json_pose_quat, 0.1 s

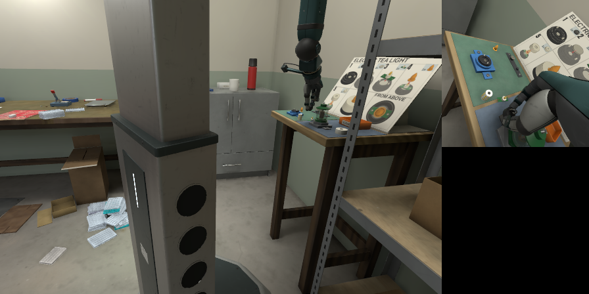R 565 58 870, 0 0 -100, 100 9 -1, 7, tips 15 31 124, 16 60 125, 7 45 63. Base. Camera -270 -431 1034, 58 73 -36, 79 -61 2
{"arm": {"position": [0.565, 0.058, 0.870], "rotation": [0.000, -0.674, -0.738, 0.003], "gripper": 0.007, "thumb": [0.015, 0.031, 0.124], "index": [0.016, 0.060, 0.125], "middle": [0.007, 0.045, 0.063]}, "base": [0.000, 0.000, 0.000]}

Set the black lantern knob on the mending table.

{"arm": {"position": [0.564, 0.068, 0.835], "rotation": [0.000, -0.669, -0.743, 0.002], "gripper": 0.000, "thumb": [0.017, 0.042, 0.121], "index": [0.017, 0.051, 0.122], "middle": [0.007, 0.045, 0.062]}}
